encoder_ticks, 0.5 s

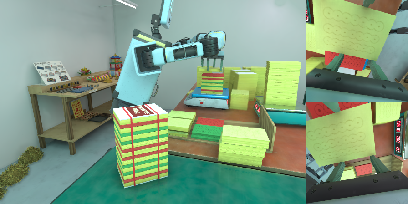R joints 121 11 -83 82 -82 101 1, 497 -15 311, 0 -3 -100, 94 -33 1, 76. L joints 127 30 -91 97 -77 96 -42, 488 124 310, 1 2 -100, -94 33 0, 75. Torso joints 448. Base. Camera 80 -1392 464, -2 96 -27, 100 1 -2
3427,2172,1099,2979,1111,3200,2065,76,3490,2389,1015,3149,1173,3140,1570,75,448,0,0,2048

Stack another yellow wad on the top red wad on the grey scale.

3427,2169,1101,2977,1112,3196,2066,76,3490,2389,1017,3149,1174,3137,1569,75,448,1,1,2050
